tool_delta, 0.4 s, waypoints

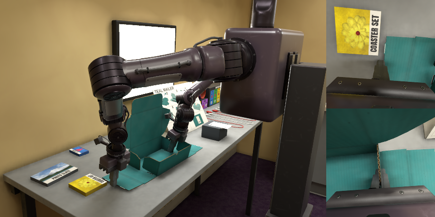R 54 536 1253, -28 93 23, 61 -1 79, 3. L -171 535 925, -10 99 10, 60 -2 80, 0. Base. Camera 1474, 1 25 97, 100 -3 0

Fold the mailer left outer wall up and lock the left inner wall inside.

R493500507497498498497 L510532464468500500500 B500500500
